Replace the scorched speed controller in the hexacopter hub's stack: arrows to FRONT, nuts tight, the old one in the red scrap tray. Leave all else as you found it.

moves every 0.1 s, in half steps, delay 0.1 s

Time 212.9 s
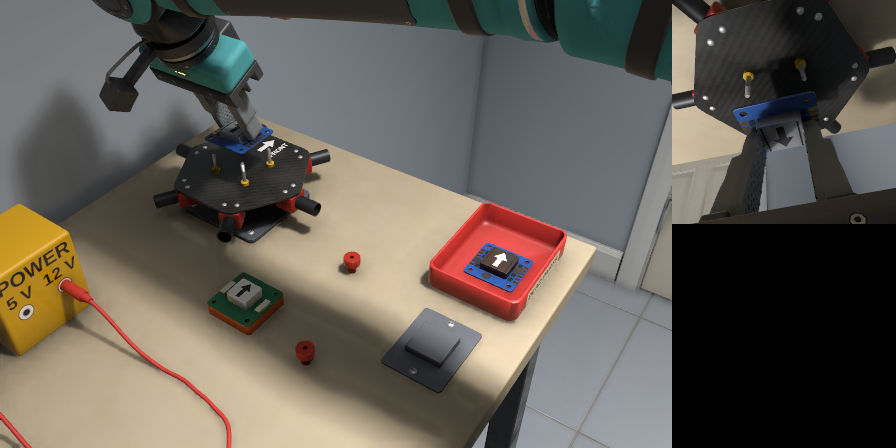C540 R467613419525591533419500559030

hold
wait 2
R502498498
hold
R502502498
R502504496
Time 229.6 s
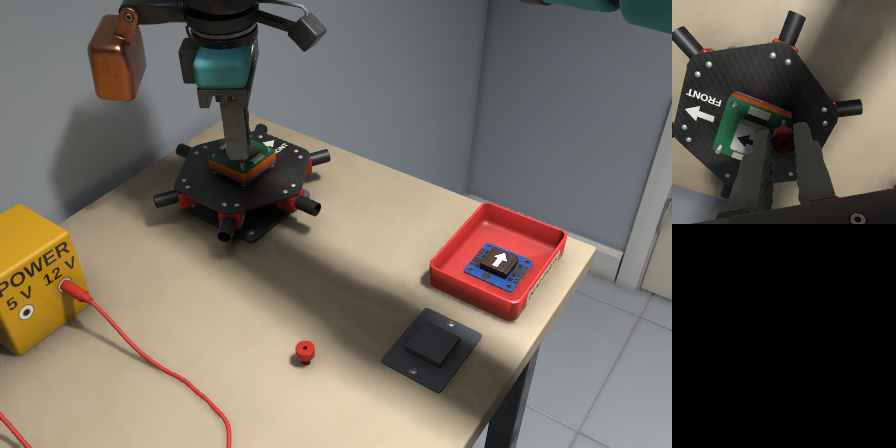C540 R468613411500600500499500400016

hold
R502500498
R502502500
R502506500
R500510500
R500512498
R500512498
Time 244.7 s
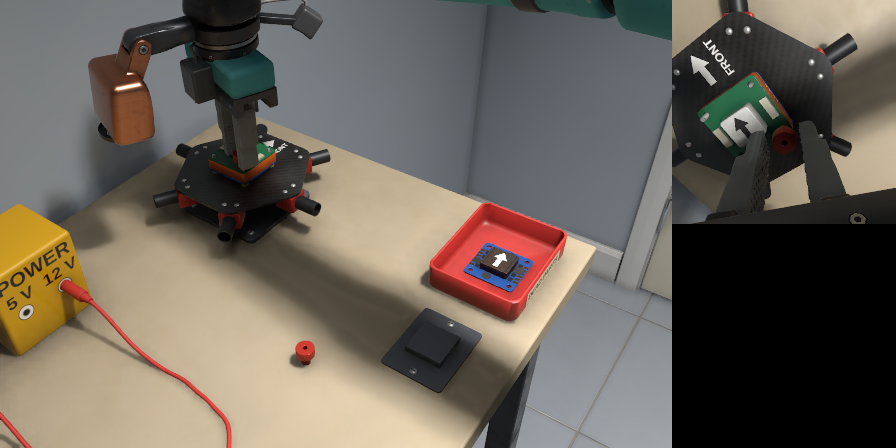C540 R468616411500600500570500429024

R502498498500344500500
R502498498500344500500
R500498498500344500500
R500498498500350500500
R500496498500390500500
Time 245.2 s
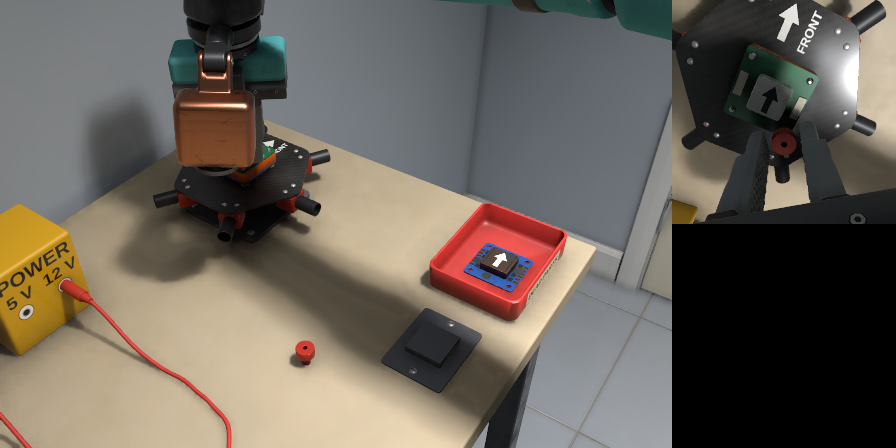C540 R468616411500600500597500524024

R502496498500434500500
hold
R502498498500492500475
hold
R500498498500500500500
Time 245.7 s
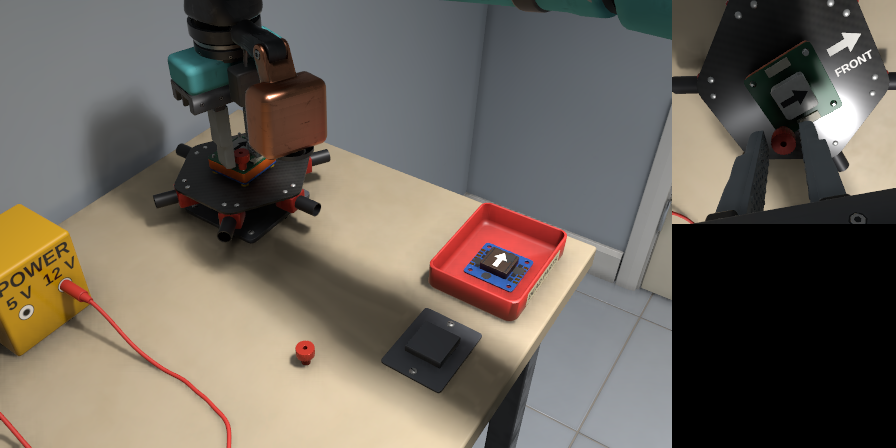C540 R468616411500600500581500559017

hold
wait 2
R502498500500546500500
R502498500500592500500
R502498500500632500500
R500498500500650500500
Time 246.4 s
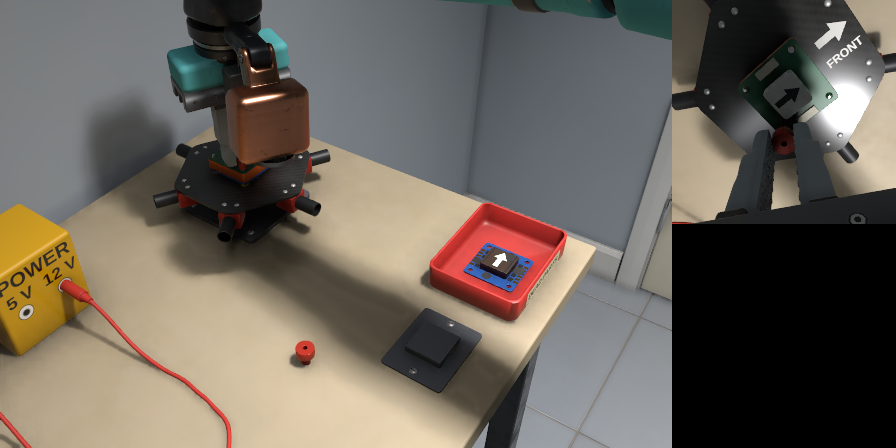C540 R468616411500600500596500528016

R500498498500654500500
R500498498500656500500
R500498498500656500500
R500498500500658500500
R500498500500658500500
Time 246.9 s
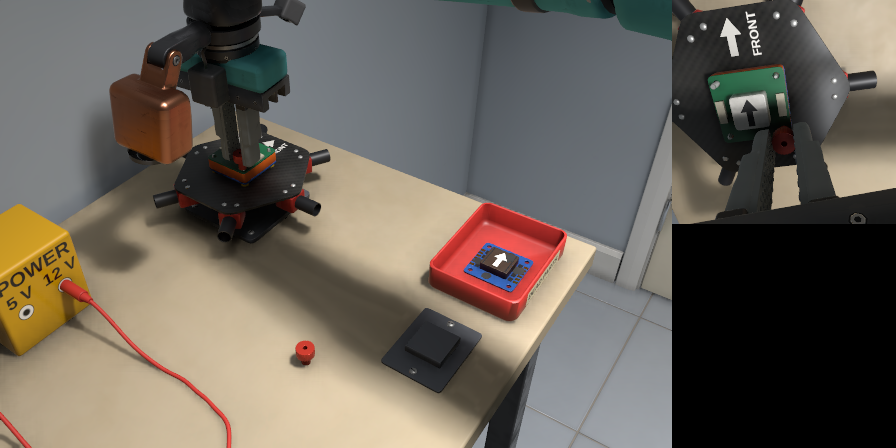C540 R468616411500600500573500432016

R500498500500658500500
R500498500500656500500
R500498500502656500500
R500498500502656500500
R500498500502658500500
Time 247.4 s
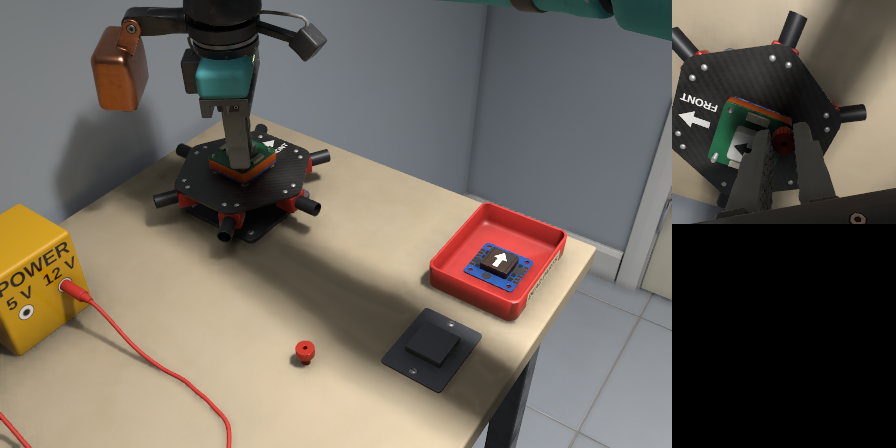C540 R468616410500600499479499402016

R500498500502658500500
R500496500502658500500
R500496500502656500500
R500496500502656500500
R500496500502656498500
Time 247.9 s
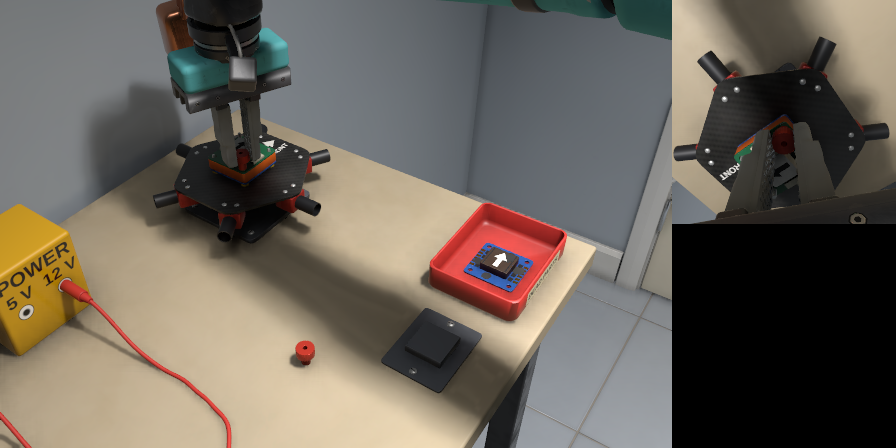C540 R468616410500600499405499469016

R500496500500658498500
R500496500500658498500
R500496500500658500500
R500496500500656500500
R502496500500656500500
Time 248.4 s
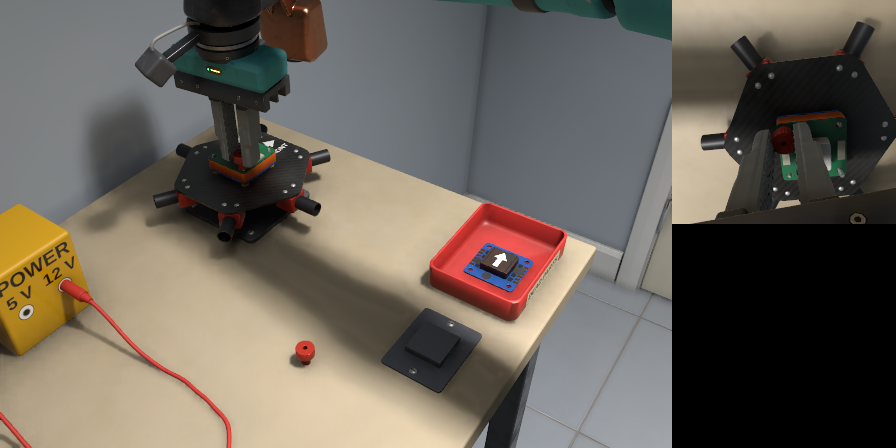C540 R468616410500600500425500566016

R502496500500656500500
R502496500500656500500
R502496500500658498500
R500496500500650500500
R500496500500612500500
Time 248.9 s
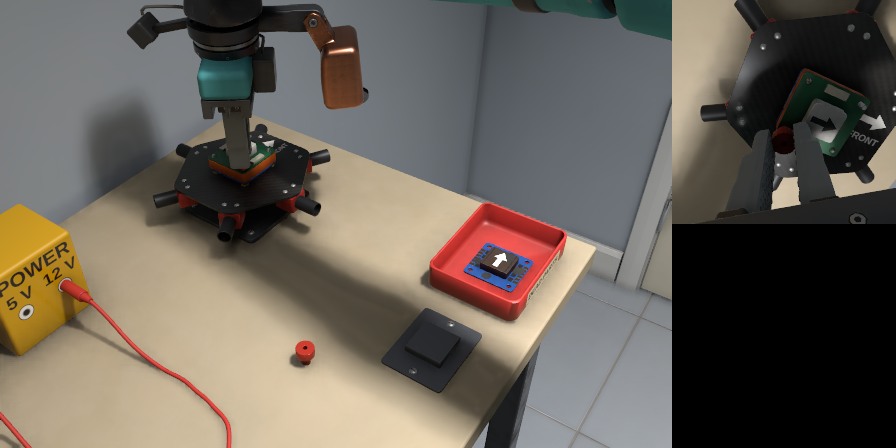C540 R468616411500600500518500598016

R500496500500566500500
hold
hold
hold
hold
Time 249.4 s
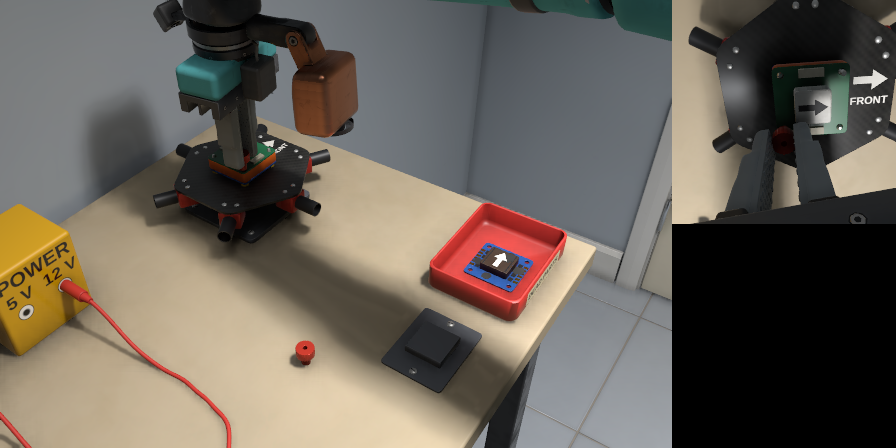C540 R468616411500600500546500589016

R502498498500500500500
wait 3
R500496498500496500510
R500496500500486500509
R500496500500448500500
R502496500500406500500
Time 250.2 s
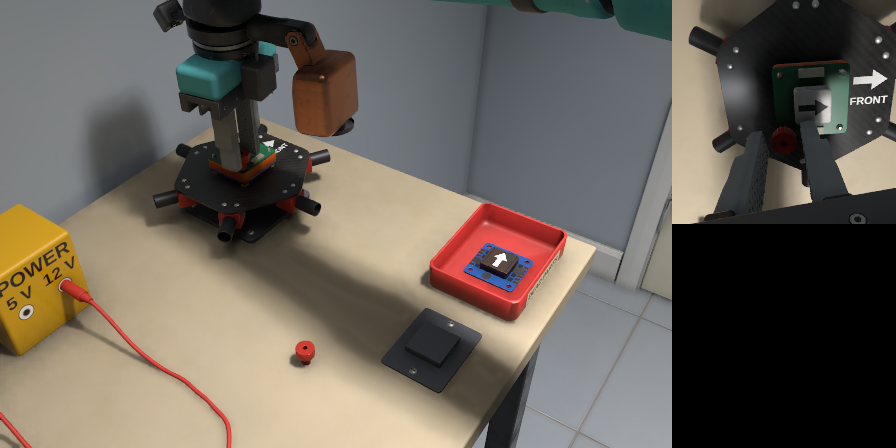C540 R468616411500600500543500590025

R502498498500370500500
R502498498500354500500
R500498498500346500500
R500498498500344500500
R500496498500344502500
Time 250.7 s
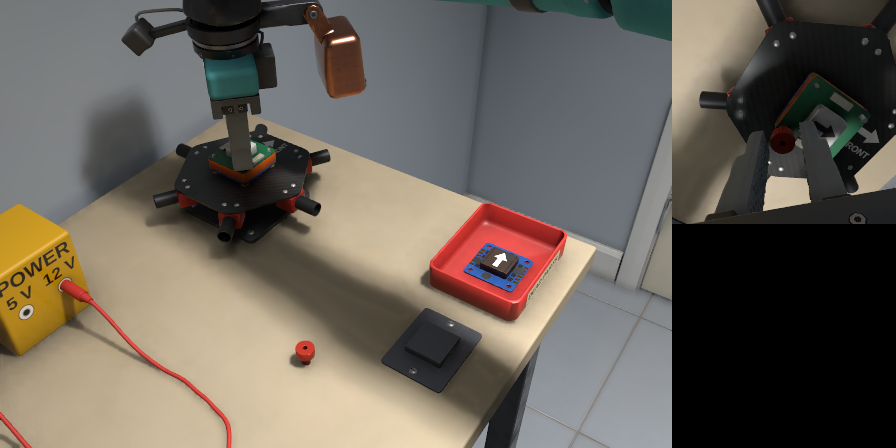C540 R468616411501600500461501592025

R502496498500344502500
R502496498500344502500
R502498498502344502500
R500498498502344500500
R500498498502344500500
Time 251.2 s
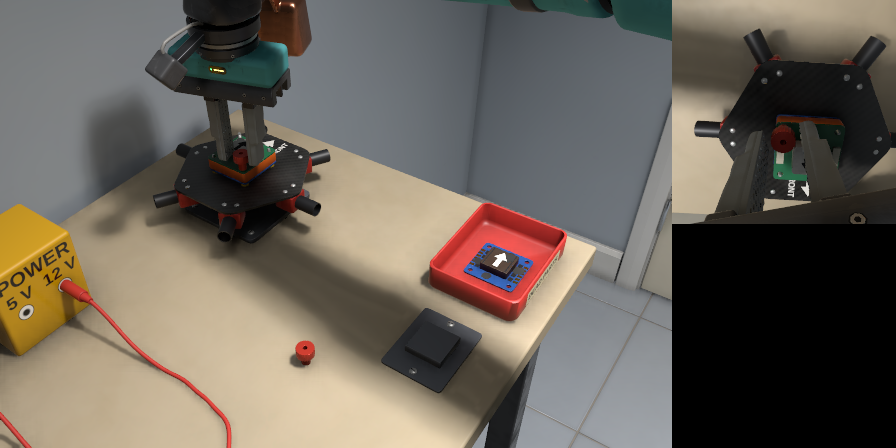C540 R468616411500600500401500513025

R500496498500344500500
R502498498500344500500
R502496498500344502500
R502498498500344502500
R502496498500344502500
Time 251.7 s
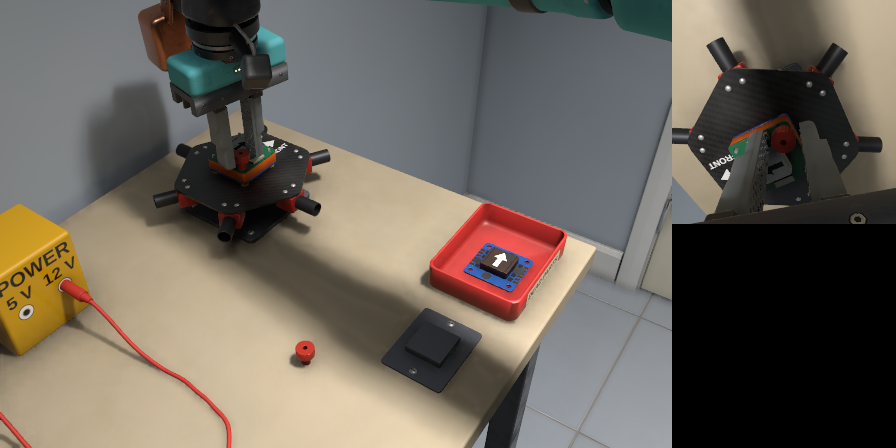C540 R468616411500600500438500422025

R502498500500344500500
R500498500500342500500
R500498500500342500500
R500498498500344500500
R502496498500344500500
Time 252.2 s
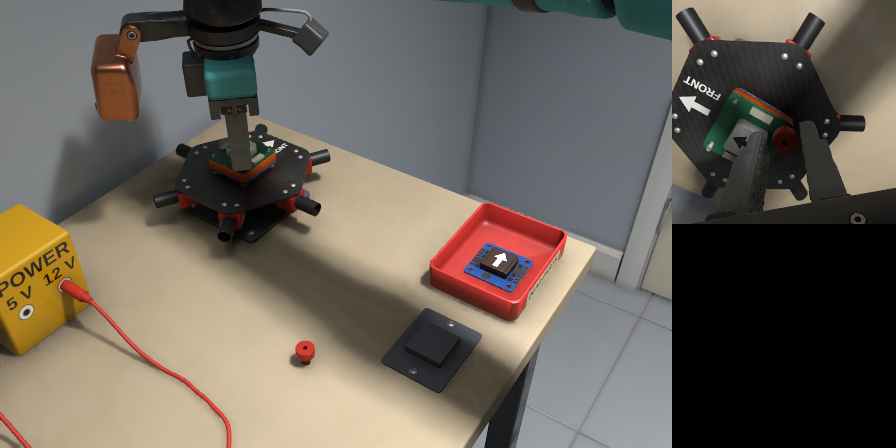C540 R468616411500600500536500407025

R502496498500344500500
R502496498500344500500
R500498498500344500500
R500498498500344498500
R500498498500344498500
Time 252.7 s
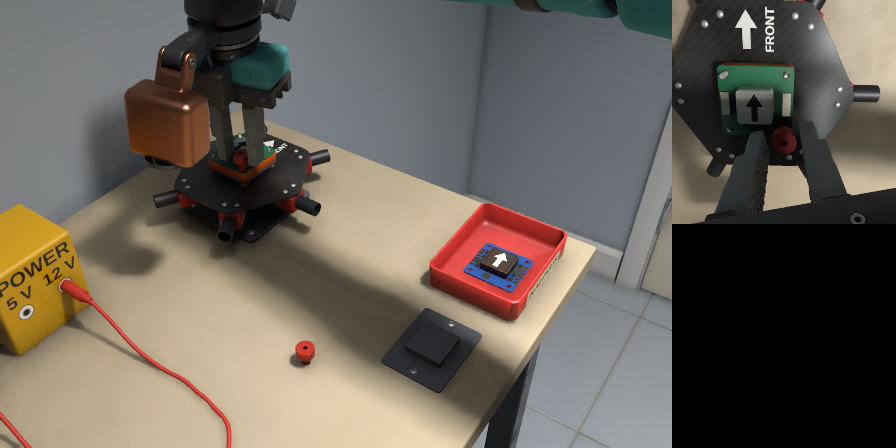C540 R468616411499600500599501483025

R500498500500350498500
R502498500500390500500
R502498498500434500500
hold
R500496498500492500475
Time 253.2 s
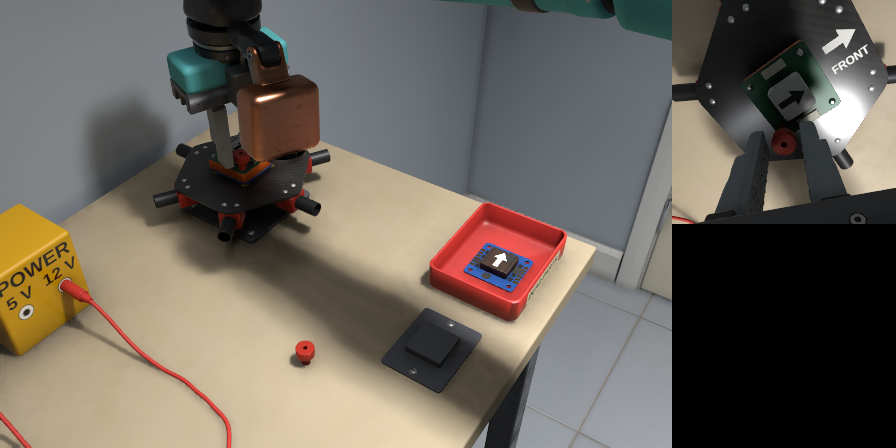C540 R468616411500600500582500557025

hold
hold
R500496500500500500500
hold
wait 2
R500498500500546500500
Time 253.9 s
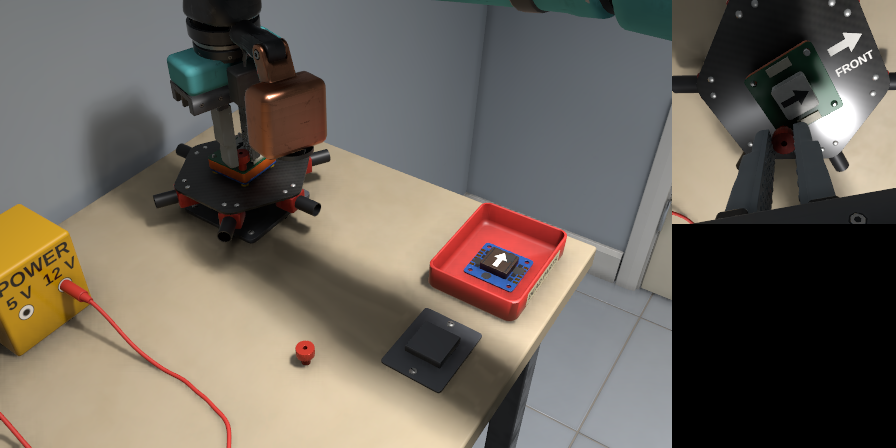C540 R468616411500600500581500559016

R500498500500592500500
R502498498500634500500
R502496498500650500500
R500496498500656500500
R500496498500656500500
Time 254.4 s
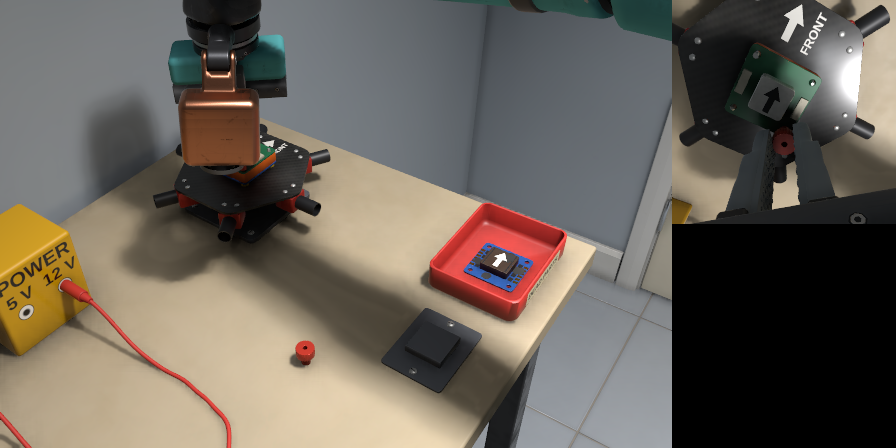C540 R468616411500600500599499487016

R500496498502656500500
R500496498502656500500
R500496498502656500500
R500496498502658500500
R500496498502658500500
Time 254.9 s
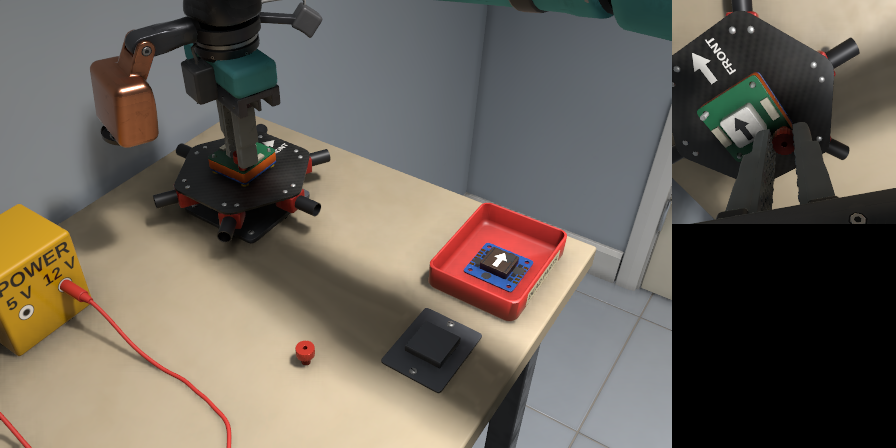C540 R468616411501600500540499408016

R498496500502658500500
R498496500502656500500
R498496500502656500500
R498496500502656500500
R498496500502658500500
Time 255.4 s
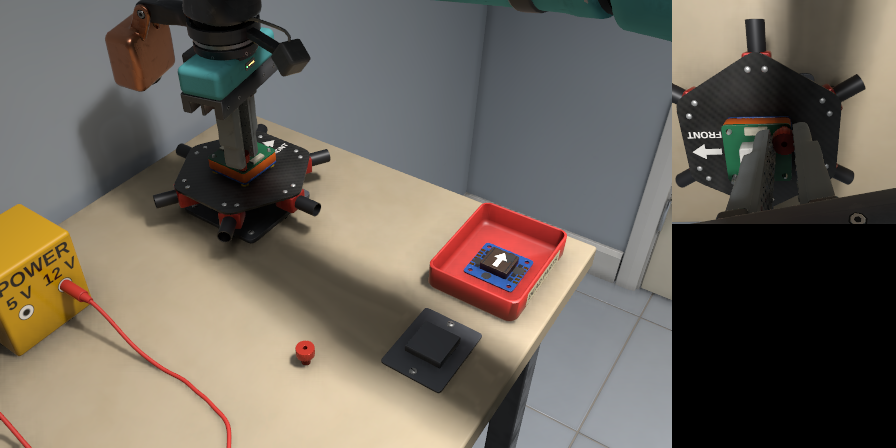C540 R468616410501600499441500419016

R500496500502658500500
R500496500502658500500
R500496502502656500500
R500496502502656498500
R500496502502656498500
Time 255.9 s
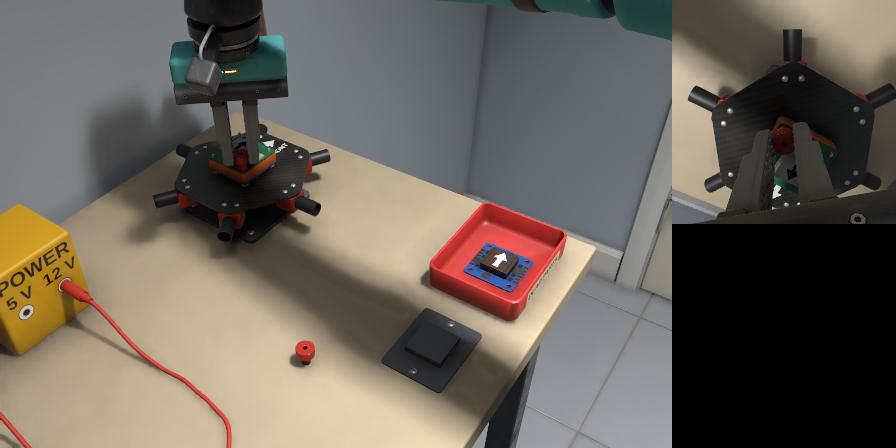C540 R468616410500600499400500510016

R500496500502656498500
R500496500502658498500
R502496500502658498500
R502496500500658498500
R502496500500656500500
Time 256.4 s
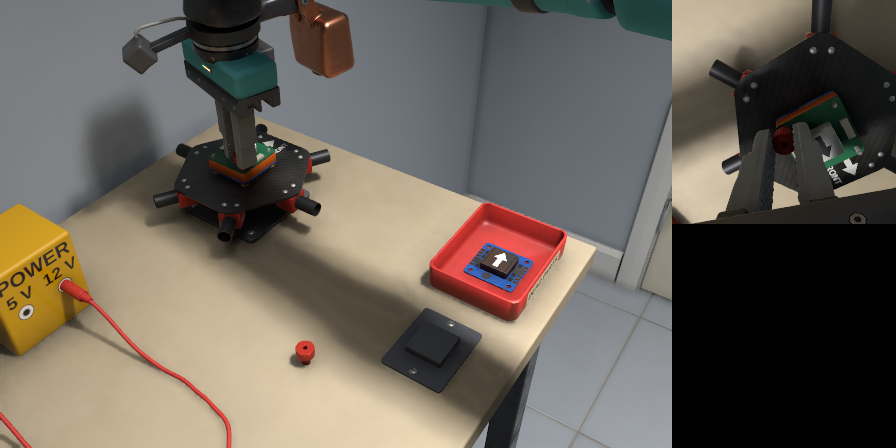C540 R468616410500600500458500591016

R502496500500656500500
R502496500500648500500
R502496500500610500500
R502496500500566500500
hold
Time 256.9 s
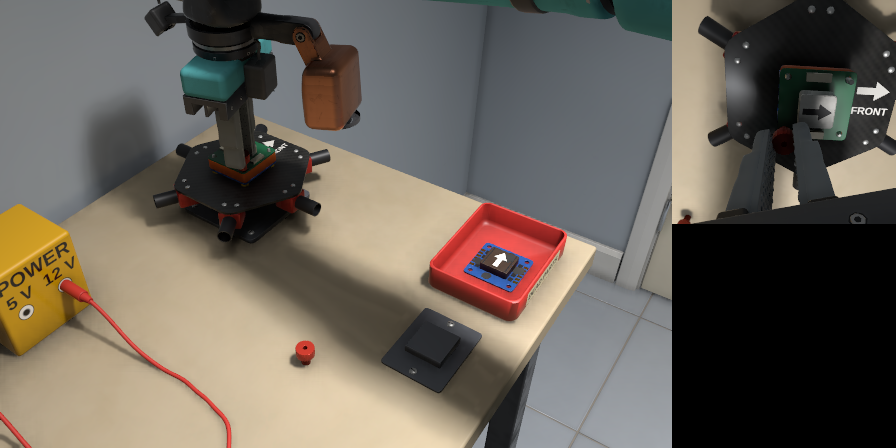C540 R468616411500600500541500591016

hold
hold
hold
R502496498500498500510
R502496498500488500509
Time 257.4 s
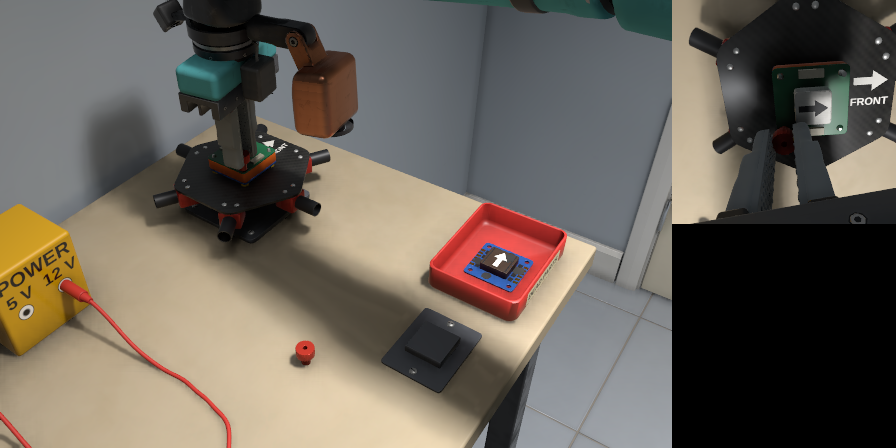C540 R468616411500600500545500589019

R502496498500450500500
R500498498500406500500
R500498498500370500500
R500498498500352500500
R502496498500346500500
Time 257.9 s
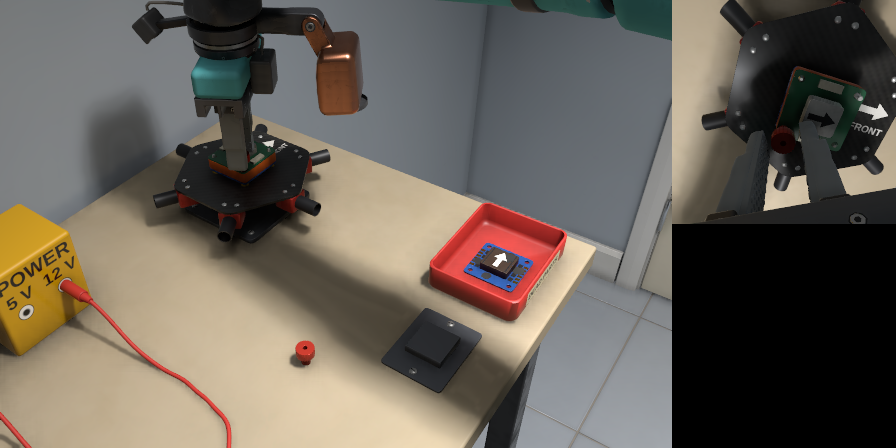C540 R468616411500600500490500600025

R502496498500344500500
R502496498502344500500
R500498498502344500500
R500498498502344500500
R500498498500344500500
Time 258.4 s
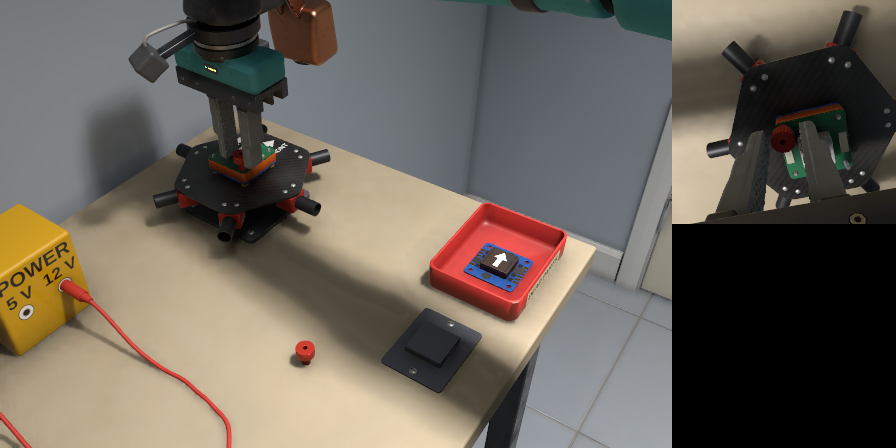C540 R468616411500600500410500543025

R502498500500344500500
R502498500500344502500
R502496498500342502500
R502496498500342502500
R500496498500344500500
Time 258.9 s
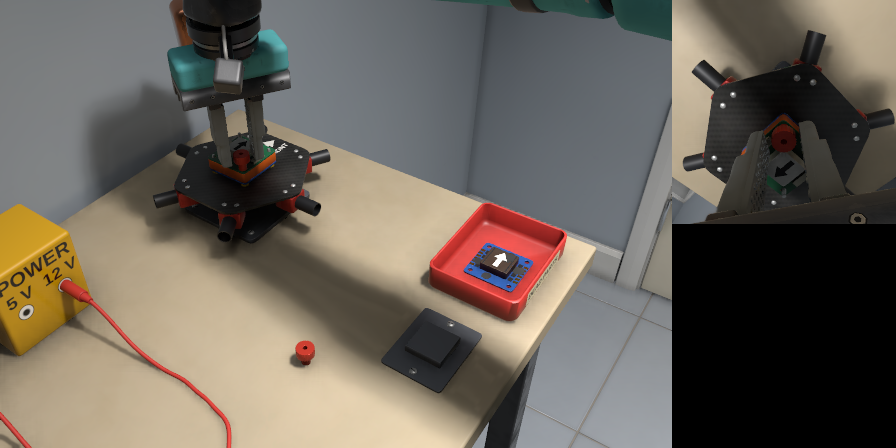C540 R468616411500600500417500444025

R500498498500344500500
R500498498500344500500
R502498498500344500500
R502496498500344500500
R502498498500344500500
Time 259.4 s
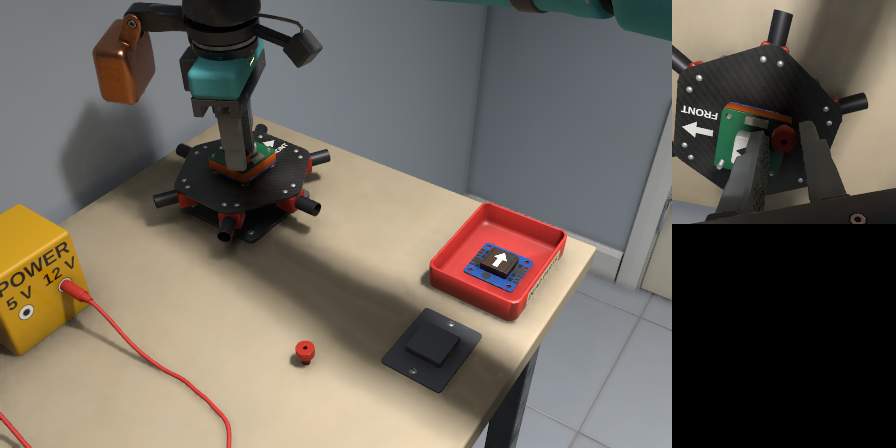C540 R468616411500600500505500400025

R500498500500344500500
R500498500498344500500
R500498500498344500500
R502496498498344500500
R502496498500344500500
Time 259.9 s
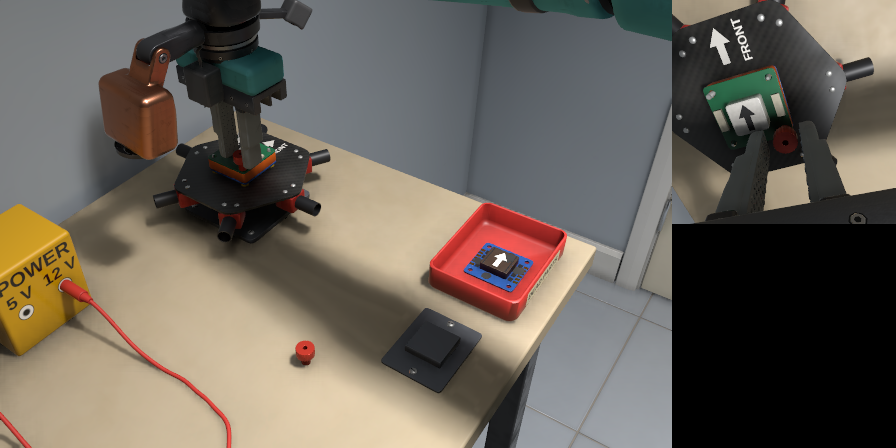C540 R468616411500600500589500454025

R502496498500344500500
R500498498500344500500
R500498498500350500500
R500498498500388500500
hold
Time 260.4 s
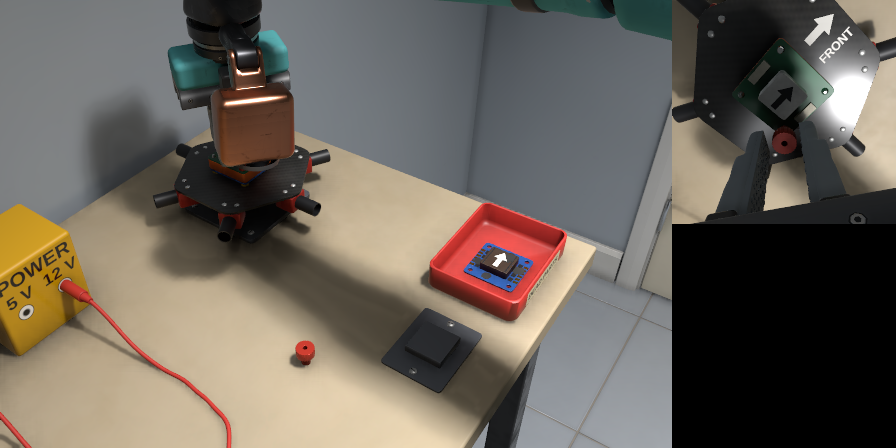C540 R468616411500600500587500549025

hold
R502498498500492500475
hold
hold
hold
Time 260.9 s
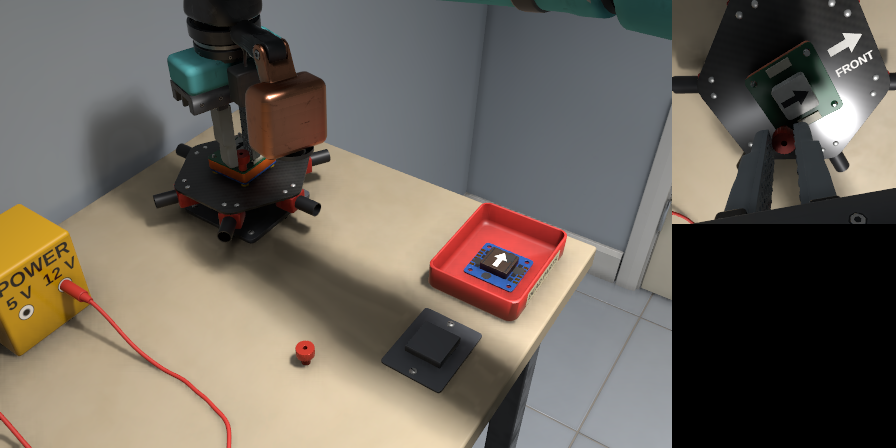C540 R468616411500600500581500559017

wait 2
R500498498500544500500
R500498498500590500500
R500498498500628500500
R500498498500644500500
R500498498500648500500
R500496498500650500500
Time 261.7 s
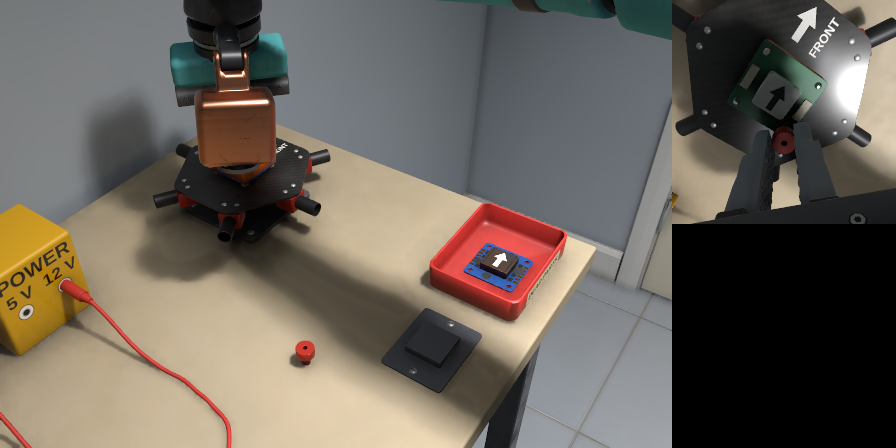C540 R468616411500600500600500500017

R500496498500652500500
R500496498500652500500
R500496498500652500500
R500496500500652500500
R500496500500652500500
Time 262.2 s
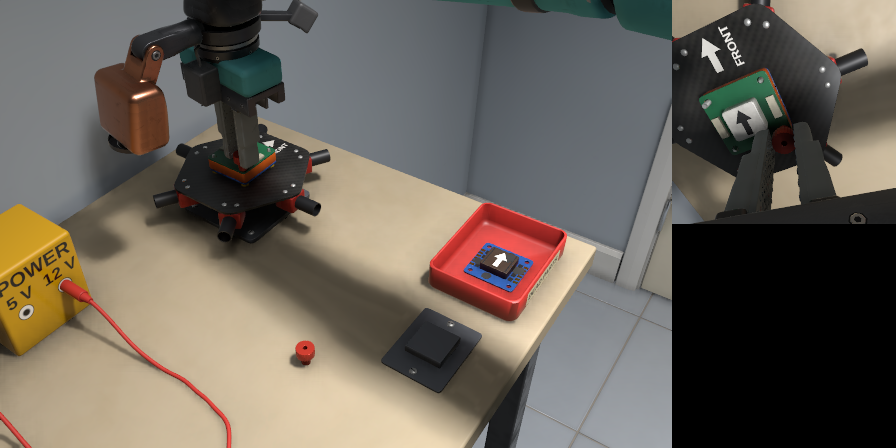C540 R468616411500600500554500416017

R500496500500652500500
R500496500500652500500
R500496500502652500500
R500496500502652500500
R500496500502652500500
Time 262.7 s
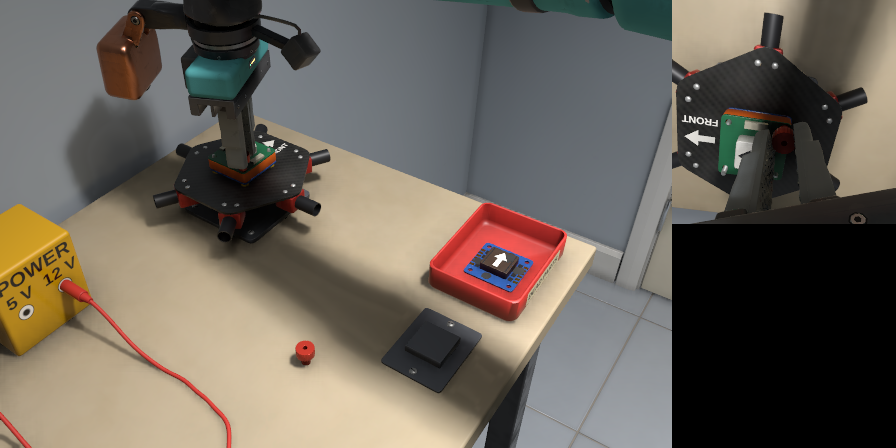C540 R468616410500600499458500409017

R500496500502652500500
R500496500502652500500
R500496500502652500500
R500496500502648498500
R500496500500626498500
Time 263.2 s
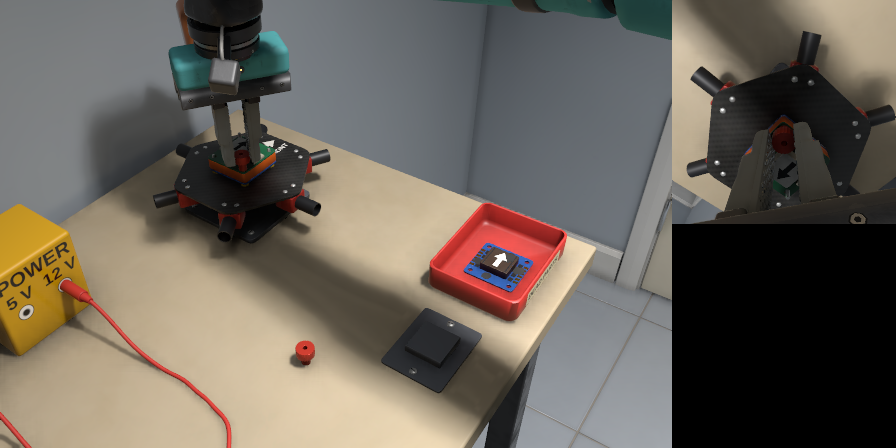C540 R468616410499600499401499487017

R500496500500602498500
R500496500500582500500
R500496500502572500500
R500496500502556500500
R500496498500542500500
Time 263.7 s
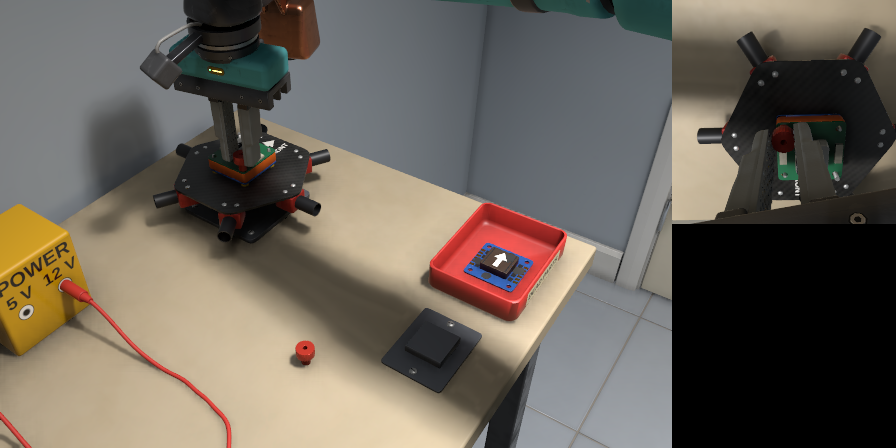C540 R468616411500600500413500550016

R500496498500530500500
R500496500500526500500
R500496500500524500500
R500496500500524500500
R500496500500522500500
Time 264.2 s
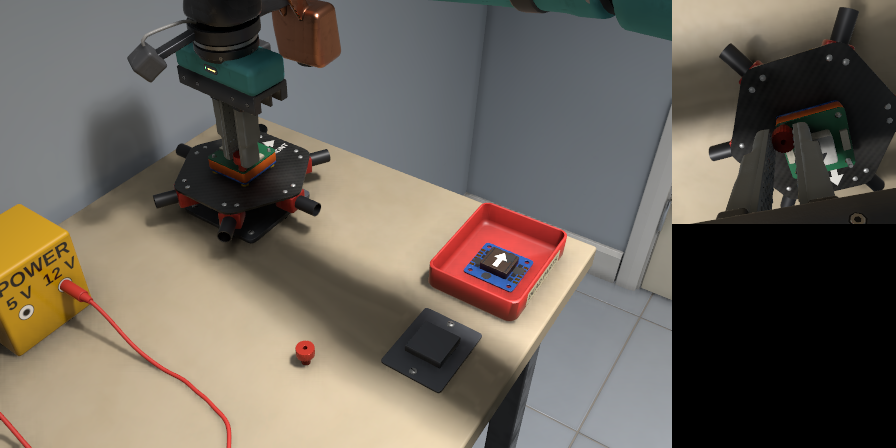C540 R468616411500600500425500567016

R500496500500522500500
R500496500500522500500
R500496498502524502500
R500498498500496500500
hold
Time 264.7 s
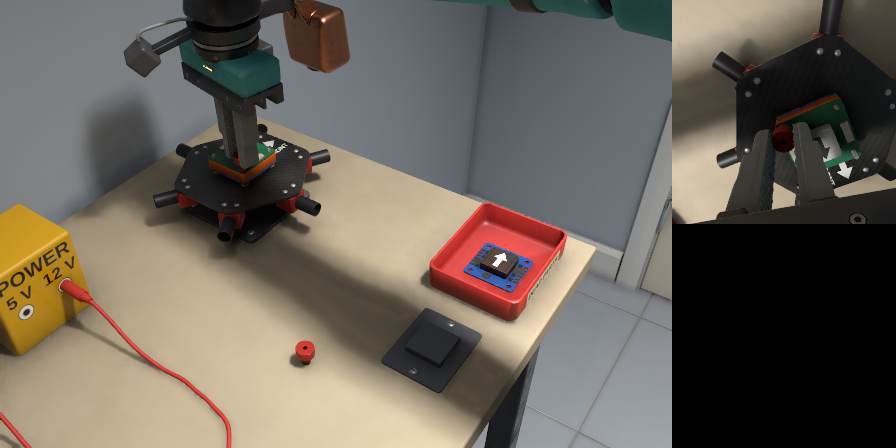C540 R468616411500600500435500576016

hold
hold
hold
R502498498500534500500
R502498498502570500500
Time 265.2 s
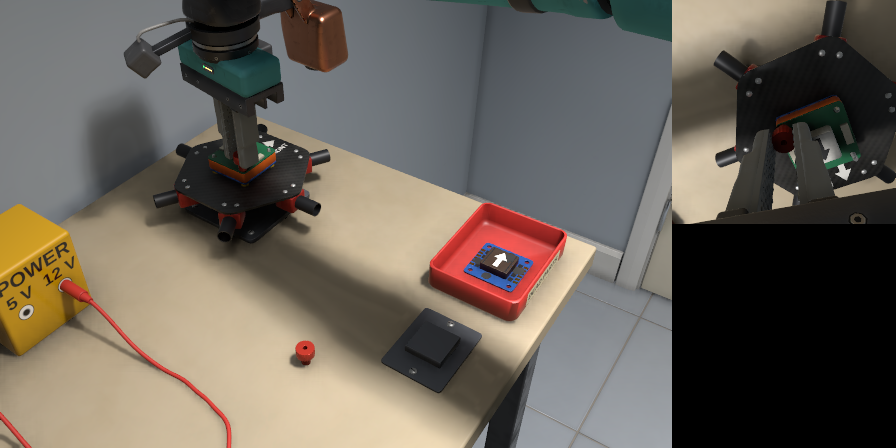C540 R468616411501600500431501573016

R502498498502602500500
R502498498500610500500
R502498498500584500500
hold
hold
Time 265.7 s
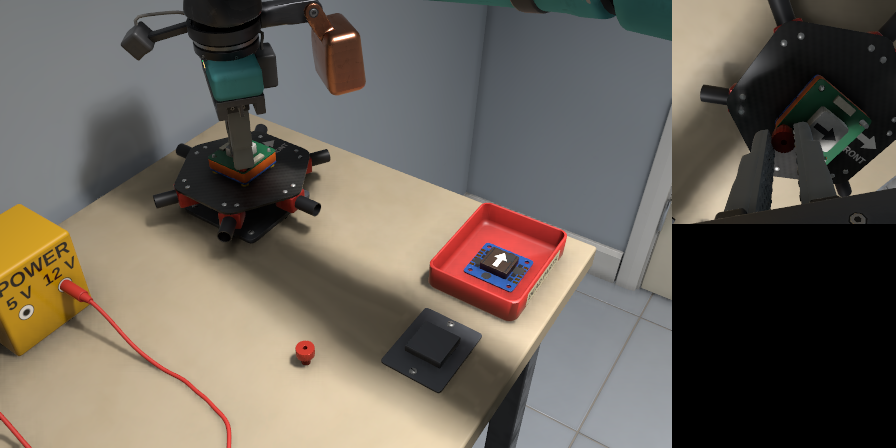C540 R468616411500600500481500598016

hold
hold
hold
R500496500500500500514
hold
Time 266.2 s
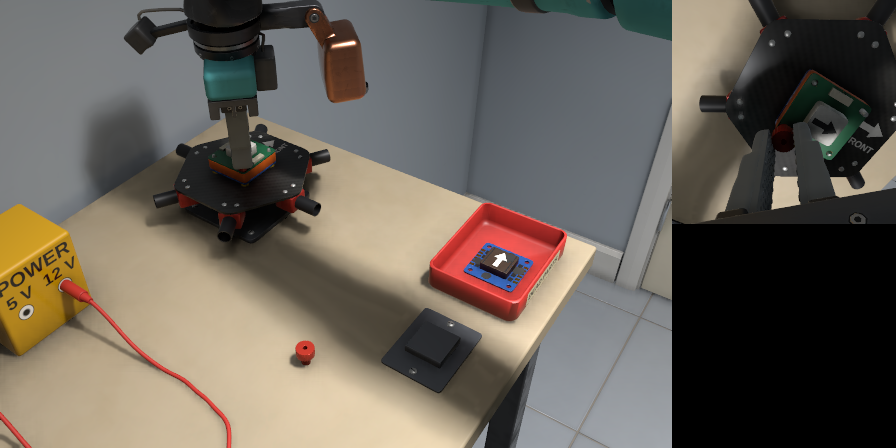C540 R468616411500600500487500599017

hold
hold
R502494498
R502480498
R502460496500498500500
R504440486500484500500
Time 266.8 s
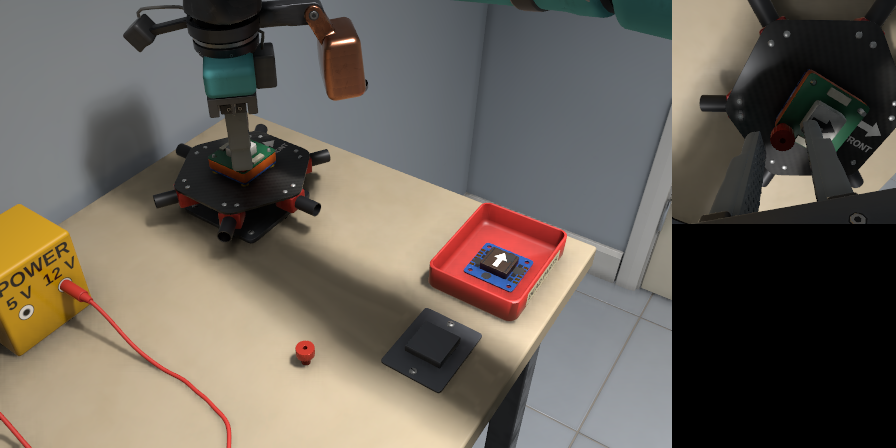C540 R468614411501600500486500599030

R507430475500464500514
R516444452500428500500
R523464434500398500500
R529482419500374500500
R530492411500364500500
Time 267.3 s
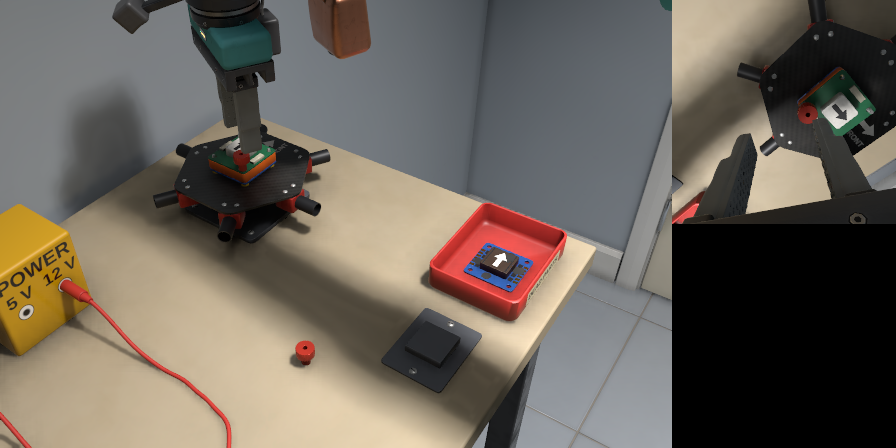C540 R471605402501600500444500583044

R530496409500360502500
R532496409500358502500
R532498409500358502500
R532498409500358500500
R532498409500360500500
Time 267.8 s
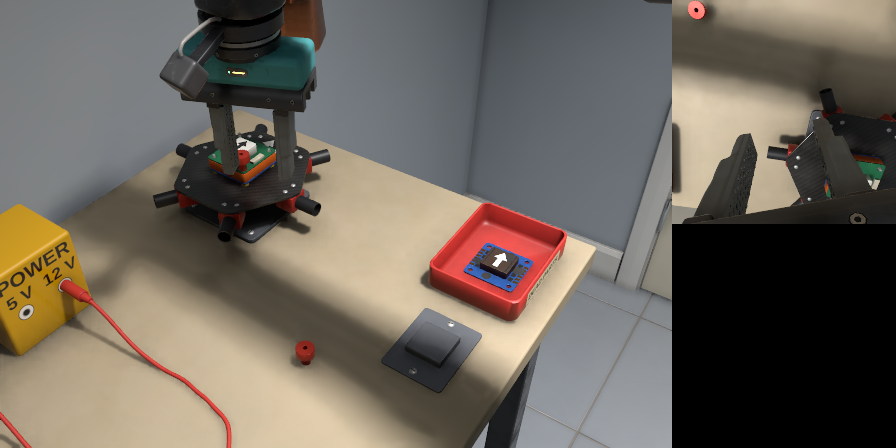C540 R477605385500600500400500504044

R530500409500360500500
R532506409498358502500
R532516411498358502500
R532534411498358500500
R531554413500364500500
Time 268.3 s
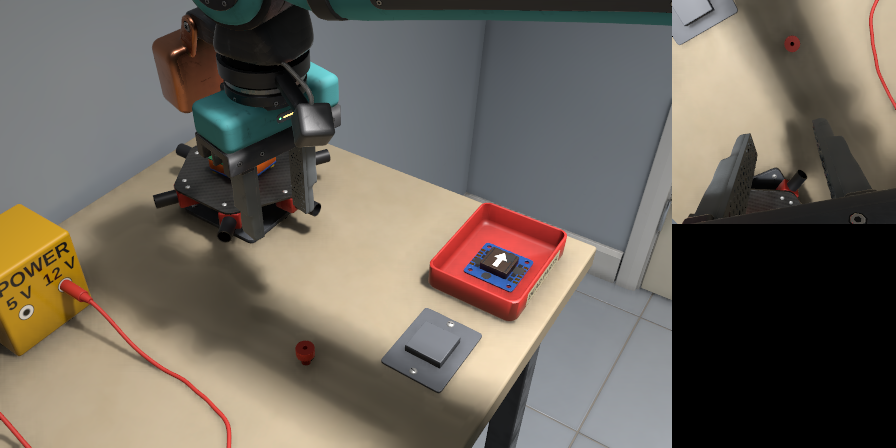C540 R483607368500600500437500422044

R526580427500384500500
R522596442500410502500
R513592463498444502500
R509574481498470500500
R505544491
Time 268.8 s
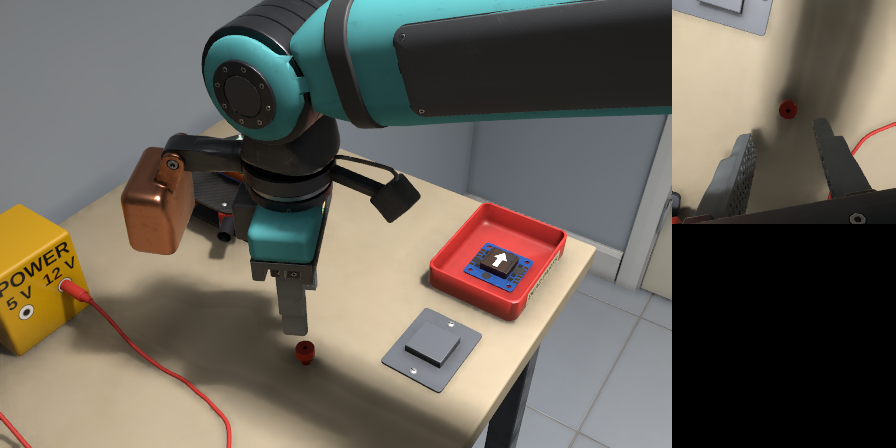C540 R486623358500600500491500400044

R502522496500496500500
hold
hold
hold
R502516500500500500484
R502532500
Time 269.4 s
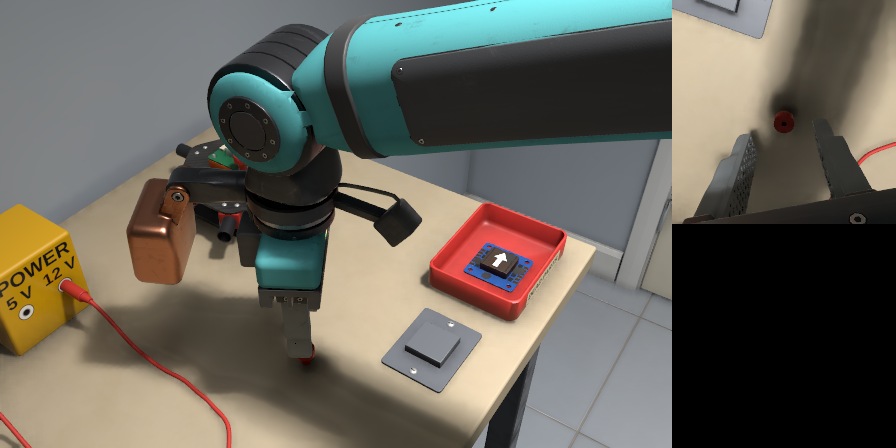C540 R486626357500600500493500400043

R502544500500502500500
R502546500
R502532500
hold
hold
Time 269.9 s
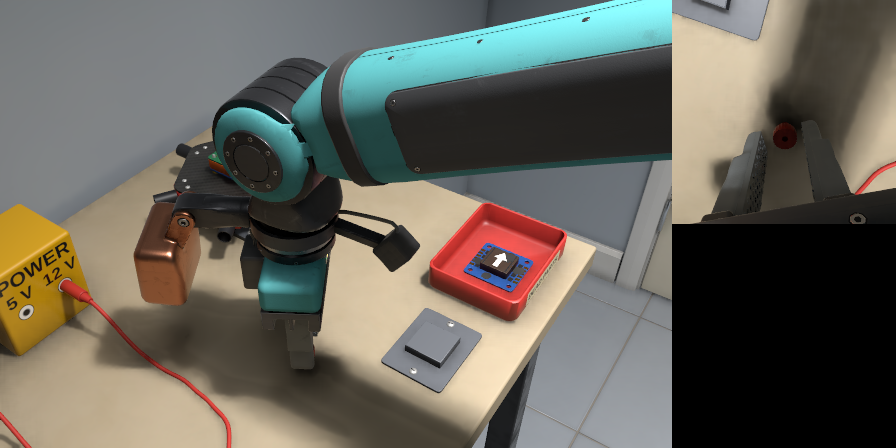C540 R486634358500600500492500400028

hold
hold
R502498500500500500484
hold
hold
hold
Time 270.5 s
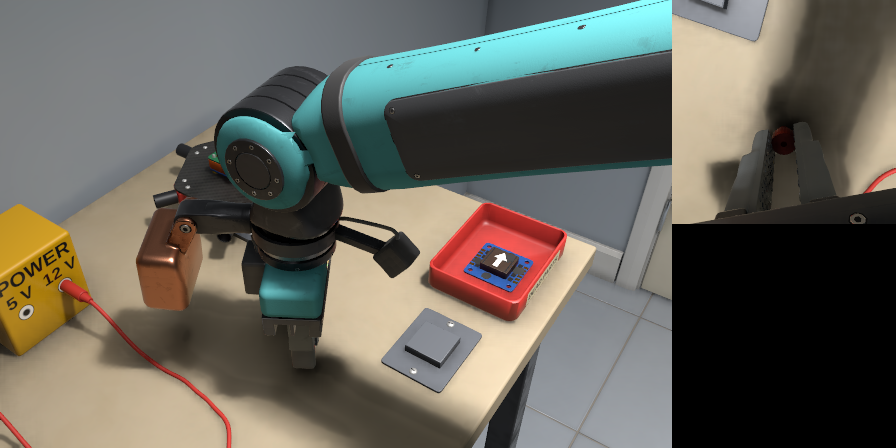C540 R486635358500600500492500400016

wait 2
R500478498
R500456500
R499422504
R498396512
R492380531
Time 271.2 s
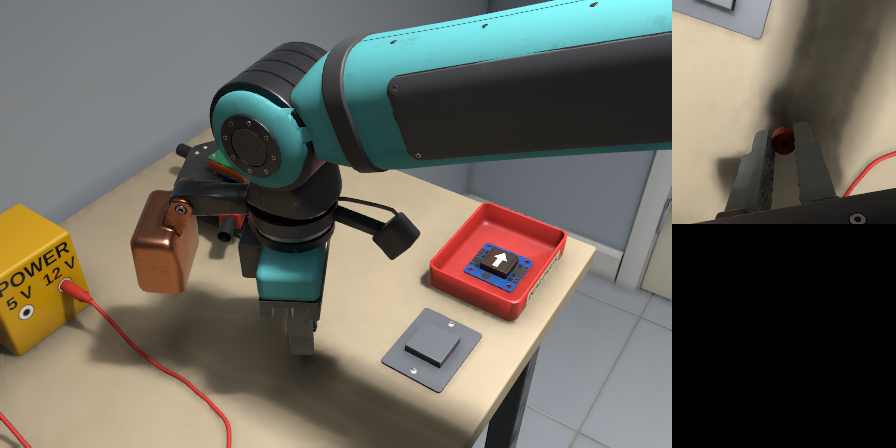C540 R486626358500600500492500400016

R485378553
R477392582500498500500
R470414605
R466442625
R462464636
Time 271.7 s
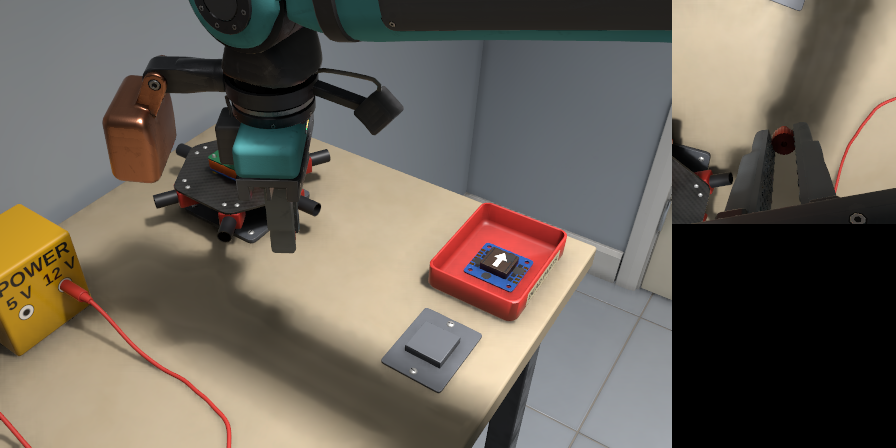C540 R481607373500600499493499400016

R462482642
R461492644
R461496644502498500500
R459498644
R459498644
